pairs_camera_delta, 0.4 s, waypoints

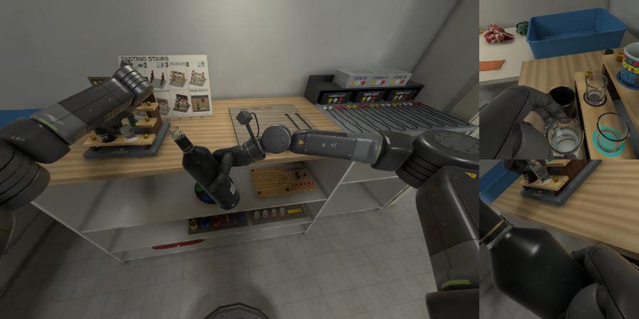R -92 58 446, -60 79 -10, -57 -34 75, 58, tips 12 12 124, 20 84 125, 4 85 126, -13 89 122, -28 99 105. L -418 -124 574, -20 32 93, 94 -20 27, 39, tips 15 -19 124, 24 -74 125, 6 -72 125, -11 -43 56, -22 -42 51. Base. Head -9 34. Camera 419, 2 -74 -67

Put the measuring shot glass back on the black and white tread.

R: position x=+1 y=-2 z=-1 rotation rx=+0.2 ry=+0.3 rz=-0.3 grip=-15 thumb thumb_x=+6 thumb_y=+37 thumb_z=-9 index index_x=+0 index_y=-23 index_z=-3 middle middle_x=+1 middle_y=-14 middle_z=-2 ring ring_x=+1 ring_y=-5 ring_z=-1 little little_x=+0 little_y=+1 little_z=+0 | L: position x=-1 y=+7 z=+6 grip=-14 thumb thumb_x=+2 thumb_y=-19 thumb_z=-4 index index_x=-1 index_y=+11 index_z=-2 middle middle_x=+1 middle_y=+7 middle_z=-2 ring ring_x=+0 ring_y=+0 ring_z=+0 little little_x=+0 little_y=+0 little_z=+0 | base forward=+0 left=+0 turn_left=+0.0 | head pan=+0.0 tilt=-0.1
